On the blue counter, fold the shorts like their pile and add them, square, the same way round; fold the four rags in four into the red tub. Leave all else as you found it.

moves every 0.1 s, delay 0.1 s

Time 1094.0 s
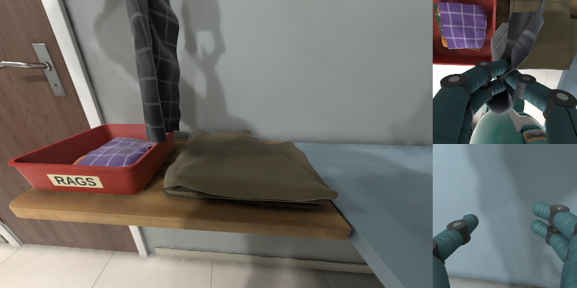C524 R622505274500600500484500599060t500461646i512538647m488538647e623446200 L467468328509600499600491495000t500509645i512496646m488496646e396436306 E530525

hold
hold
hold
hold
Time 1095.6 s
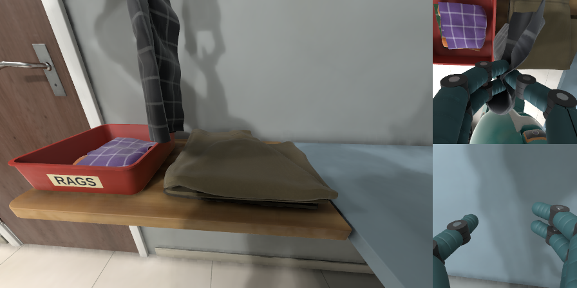C524 R622505274500600500484500599060t500461646i512538647m488538647e623446200 L467468328508600499600492495000t500509645i512496646m488496646e396436306 E530525

hold
hold
hold
hold
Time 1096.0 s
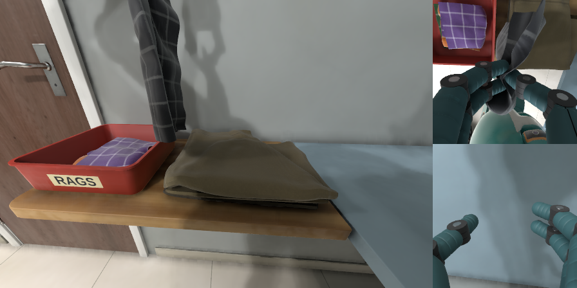C524 R622505274500600500484500599060t500461646i512538647m488538647e623446200 L467468328508600499600492495000t500509645i512496646m488496646e396436306 E530525

hold
hold
hold
hold
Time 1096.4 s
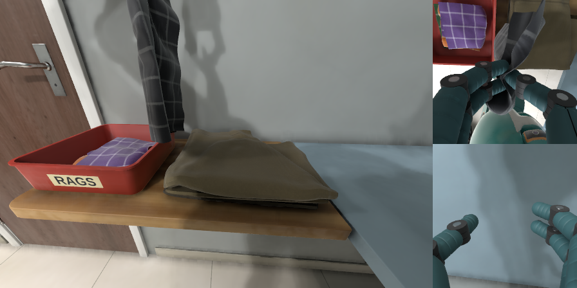C524 R622505274500600500484500599060t500461646i512538647m488538647e623446200 L467468328508600499600492495000t500509645i512496646m488496646e396436306 E530525

hold
hold
hold
hold
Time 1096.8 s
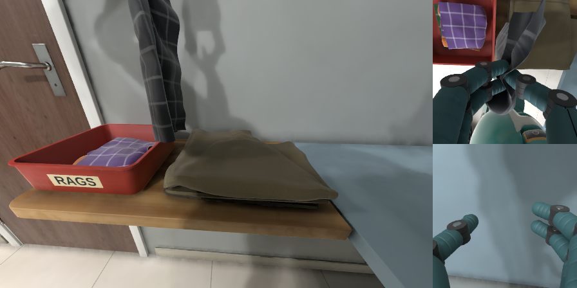C524 R622505274500600500484500599060t500461646i512538647m488538647e623446200 L467468328508600499600492495000t500509645i512496646m488496646e396436306 E530525

hold
hold
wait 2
L501502501500500499500
L502505502500500498500
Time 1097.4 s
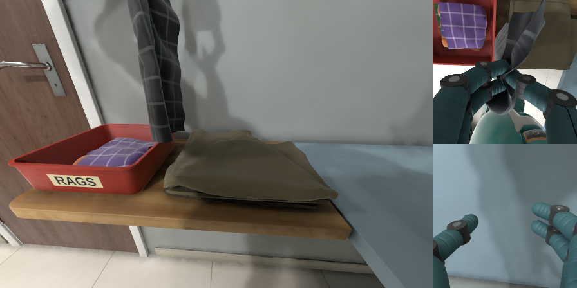C524 R622505274500600500484500599060t500461646i512538647m488538647e623446200 L467468328508600499600492495000t500509645i512496646m488496646e396436306 E530525

L502509503500500498500
L502511503500500497500
L503511503500500496500
L502511503500500496500
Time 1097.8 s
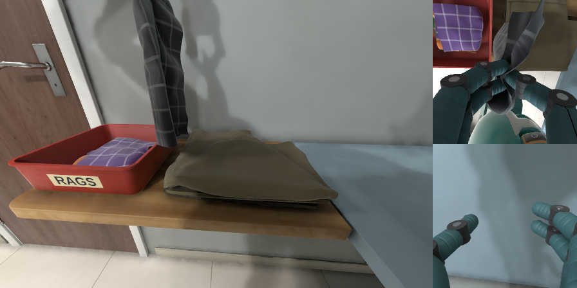C524 R622505274500600500484500599060t500461646i512538647m488538647e623446200 L469471329512599499599488495000t500509645i512496646m488496646e395438305 E530525

L501512502500500497500
L499513501500500496500
L497512501500500496500
L496512500500500496500
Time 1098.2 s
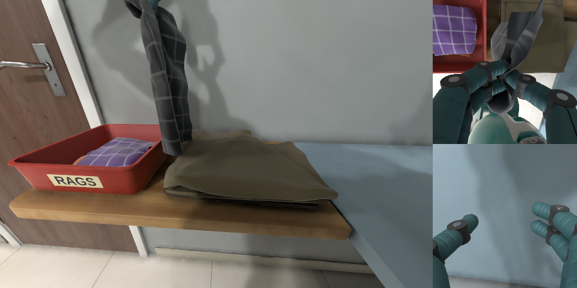C524 R622505274500600500484500599060t500461646i512538647m488538647e623446200 L469477330517598499598483495000t500509645i512496646m488496646e392440304 E530525

L494510500500500496500
L491507501500500497500
L488506501500500497500
L488505500500500497500
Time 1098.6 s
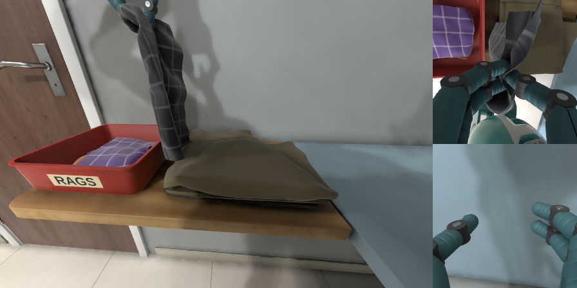C524 R622505274500600500484500599060t500461646i512538647m488538647e623446200 L466481330523597499597477495000t500509645i512496646m488496646e387441300 E530525

L488505500500500498500
L488505501500500498500
L488506501499500497500
L488506500499500497500
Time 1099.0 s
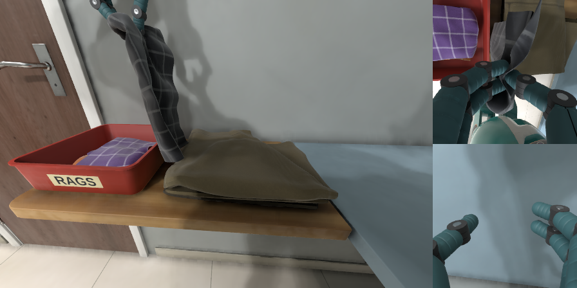C524 R622505274500600500484500599060t500461646i512538647m488538647e623446200 L461483330526596499596474495000t500509645i512496646m488496646e382443294 E530525

L488505500500500498500e490507489
L488505501500500498500
L489506501500500498500
L489507501500500498500
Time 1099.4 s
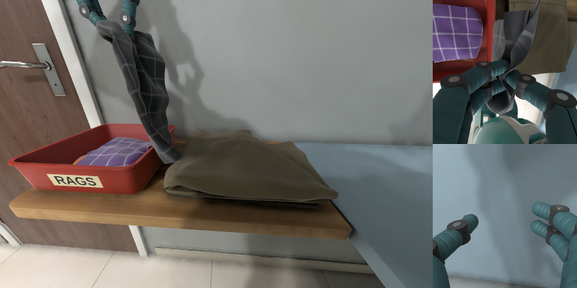C524 R622505274500600500484500599060t500461646i512538647m488538647e623446200 L456486330530595498595470495000t500509645i512496646m488496646e378446289 E530525

L489507501500500498500
L489507501500500498500
L489507500
L489508500500500499500
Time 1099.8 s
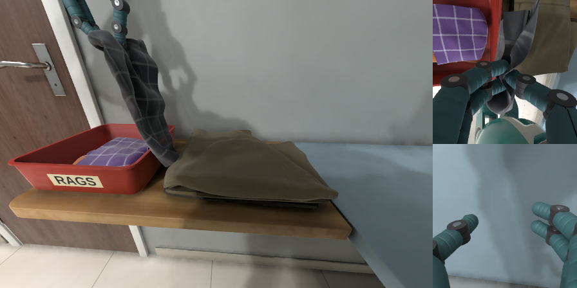C524 R622505274500600500484500599060t500461646i512538647m488538647e623446200 L451489331533594498594467495000t500509645i512496646m488496646e375447285 E530525

L490508501500500498500
L490507501
L489507501500500498500
L489507501
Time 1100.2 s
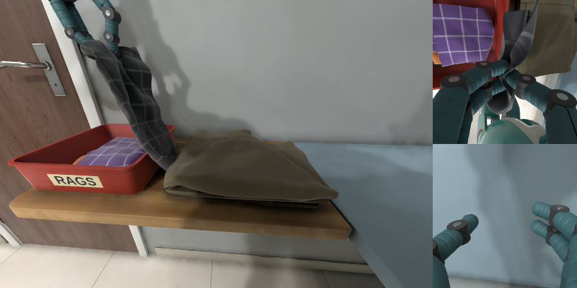C524 R622505274500600500484500599060t500461646i512538647m488538647e623446200 L447492331535593498593464495000t500509645i512496646m488496646e373448281 E530525

L489507500500499499500
L489508500500499499500
L490508501500500499500
L490508501500500499500
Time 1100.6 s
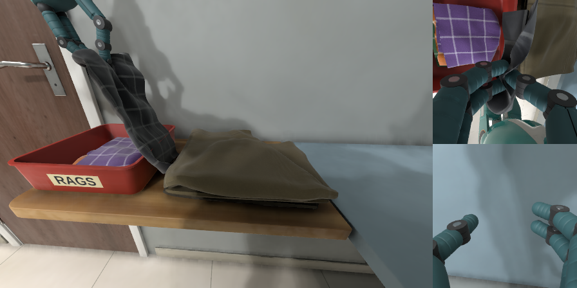C524 R622505274500600500484500599060t500461646i512538647m488538647e623446200 L442496331538593498593462496000t500509645i512496646m488496646e371449276 E530525

L490508500500500499500
L490508500
L490507501500500499500
L490508501500500499500e497506494
